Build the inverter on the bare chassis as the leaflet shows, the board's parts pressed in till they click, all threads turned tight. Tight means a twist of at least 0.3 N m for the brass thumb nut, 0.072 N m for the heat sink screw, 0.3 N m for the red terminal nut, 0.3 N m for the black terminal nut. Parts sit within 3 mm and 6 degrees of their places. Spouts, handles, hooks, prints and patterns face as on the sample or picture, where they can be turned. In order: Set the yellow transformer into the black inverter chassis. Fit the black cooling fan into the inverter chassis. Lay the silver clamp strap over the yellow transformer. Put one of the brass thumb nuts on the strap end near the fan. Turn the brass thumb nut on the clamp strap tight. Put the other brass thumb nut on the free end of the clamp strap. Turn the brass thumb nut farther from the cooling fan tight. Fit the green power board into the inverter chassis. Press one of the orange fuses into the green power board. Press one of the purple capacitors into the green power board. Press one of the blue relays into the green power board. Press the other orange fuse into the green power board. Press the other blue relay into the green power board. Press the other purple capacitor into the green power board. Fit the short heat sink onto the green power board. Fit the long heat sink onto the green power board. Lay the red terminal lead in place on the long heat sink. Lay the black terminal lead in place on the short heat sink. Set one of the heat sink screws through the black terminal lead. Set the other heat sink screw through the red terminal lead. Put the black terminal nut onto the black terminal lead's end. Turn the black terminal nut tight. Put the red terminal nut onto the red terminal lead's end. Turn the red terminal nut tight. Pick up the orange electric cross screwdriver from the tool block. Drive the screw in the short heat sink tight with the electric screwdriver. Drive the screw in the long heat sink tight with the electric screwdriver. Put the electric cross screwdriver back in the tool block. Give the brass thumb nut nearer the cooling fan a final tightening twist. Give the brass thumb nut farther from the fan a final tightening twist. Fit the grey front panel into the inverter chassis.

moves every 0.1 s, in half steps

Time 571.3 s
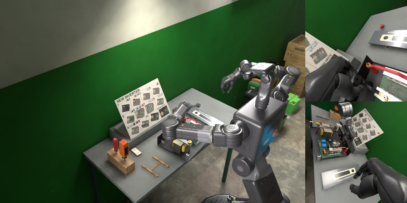C535 R628772676500600500400500500007t515531624i515562625m506543574r490540566l479539560e728733664 L547813646500600500527500404017t515476624i516430625m506457574r490460566l478460559e524753549

hold
L499498498500502500500t499496500i499504500
L499498498500504500500t500501500i500504500
L501498497500508500500t500497499i500502499
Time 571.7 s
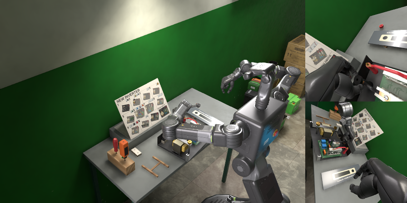C535 R629772676500600500400500500007t515531624i515562625m506543574r490540566l479539560e728733664 L547813646500600500525500403013t515474625i515434626m506457574r490460566l478460559e524753549

L501498497500522500500t501491498i501507498m500500498r500500499l501500499
L500500496500538500500t501485496i502512496m500500497r500500497l501500497
L498498497499554498500t501484496i502514496m500500497e495480496
L499498498500564500500m500500497r500500497
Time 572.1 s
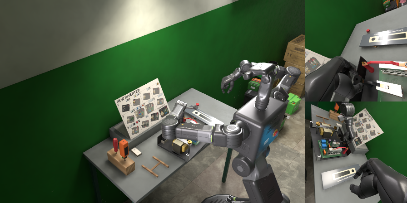C535 R628772675500600500400500500007t515531624i515562625m506543574r490540566l479539560e728733664 L547813646500600499494499400009t516470624i516435625m507457571r490460563l479460556e523750548

L499498498500570500500i502514496m500500497r500500497l500500498
L499496498502570499500m500500497l500500498
L499498498502572499500m500500497r500500497l500499498
L499498498501578502500e524550534
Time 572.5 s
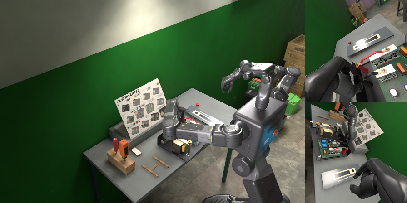C535 R628772675500600500400500500007t515531624i515562625m506543574r490540566l479539560e728733664 L546813646500600500445500417009t517470624i516435625m507457567r490460560l479460554e524753550

L501498497500588500500t499486496m500500497r500499497l500499498
L501498497500596500500
L501498497500602500500t498487496m500500497l500499498
L501498497500596500500m500499498r500499499l500499498
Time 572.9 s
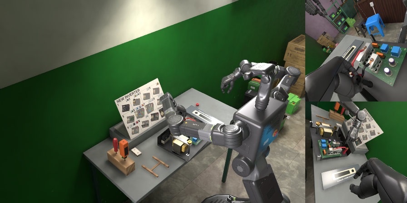C535 R628772676500600500400500500007t515531624i515562625m506543574r490540566l479539560e728733664 L547813646500600500404500472009t517470624i516435625m507457564r490459557l478459552e533759565

L501498497500576500500e566476588
L501498497500552500500
Lm500499499r499499499
L501498497499508503500
